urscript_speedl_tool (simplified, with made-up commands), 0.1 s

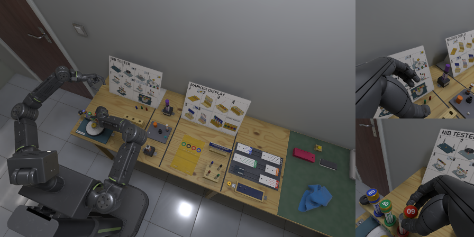R -528 1187 617, -61 79 6, 10 0 99, 18, tips 13 20 105, 20 51 105, 5 51 106, -8 35 49, -18 34 44. L -457 1002 705, 53 76 -37, -58 0 -81, 41, tips 13 -13 105, 20 -66 106, 5 -66 105, -9 -34 55, -18 -32 50. Base. Camera 1382, 0 90 44, 100 0 0

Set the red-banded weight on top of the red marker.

right: speedl(in_tool([0.013, 0.002, 0.018, 0.00, -0.07, 0.00]), a=5)
right: rq_move(244)
right: set_thumb([0.000, 0.000, 0.000])
right: set_index([0.000, 0.000, 0.000])
right: set_middle([0.000, 0.000, 0.000])
right: set_ring([0.000, 0.000, 0.000])
right: set_little([0.000, 0.000, 0.000])
left: speedl(in_tool([0.000, 0.000, 0.000, 0.00, 0.00, 0.00]), a=5)
left: rq_move(126)
left: set_thumb([0.000, 0.000, 0.000])
left: set_index([0.000, 0.000, 0.000])
left: set_middle([0.000, 0.000, 0.000])
left: set_ring([0.000, 0.000, 0.000])
left: set_little([0.000, 0.000, 0.000])
set_base([0.000, 0.000, 0.00])
